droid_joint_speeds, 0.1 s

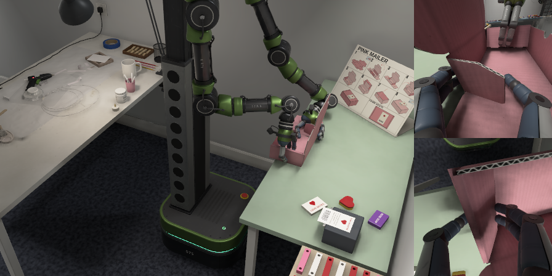R joints -26 -4 98 -30 -102 -61, 425 -97 831, 15 16 -98, 6 98 17, 39, tips 0 -28 145, 12 28 146, -12 28 146. L joints 14 18 36 51 -110 -49, 463 92 820, 24 -95 -22, -96 -20 -18, 73, tips 0 45 146, 12 -44 146, -12 -45 147. Torso joints 714. Base. Camera 803 -1580 2052, -37 71 -60, 89 46 0

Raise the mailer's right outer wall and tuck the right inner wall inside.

[0.00, 0.00, 0.00, 0.00, 0.00, 0.00, 0.75, 0.000, 0.016, 0.000, 0.000, -0.018, 0.000, 0.000, -0.018, 0.000, 0.00, -0.01, 0.01, 0.00, 0.00, 0.00, 0.27, 0.000, 0.000, 0.000, 0.000, 0.000, 0.000, 0.000, 0.000, 0.000, 0.000, 0.000, 0.000, 0.00]
